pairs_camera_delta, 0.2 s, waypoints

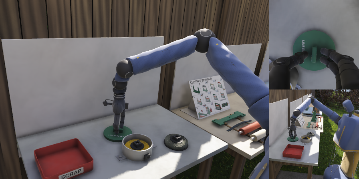R -92 211 1181, -7 94 34, 11 -33 94, 38, tips 0 -31 176, 15 30 178, -15 30 178. Base. Camera 652, 6 -94 -35

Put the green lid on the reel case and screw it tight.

position x=+0 y=+2 z=+0 rotation rx=-0.1 ry=+0.6 rz=+0.4 grip=-14 thumb thumb_x=+0 thumb_y=+8 thumb_z=+0 index index_x=+0 index_y=-8 index_z=+0 middle middle_x=+0 middle_y=-7 middle_z=+0 | base forward=+0 left=+0 turn_left=+0.0
